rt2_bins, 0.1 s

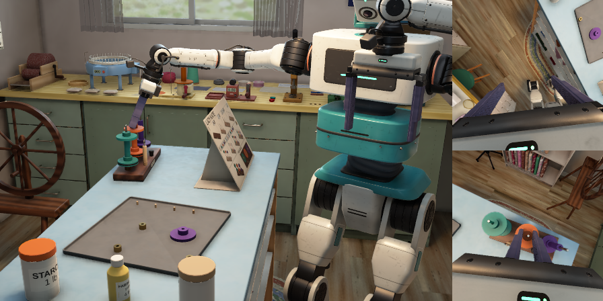R 239 -766 916, 26 -29 -92, -73 -69 0, 25. L 409 165 1100, 0 0 -100, 0 -100 0, 128. Base. Camera 1489 536 1419, -77 -55 -32, -59 81 1

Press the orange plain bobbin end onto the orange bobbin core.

0 127 127 132 128 128 123 255 128 128 128 128 128 128 0 128 128 128
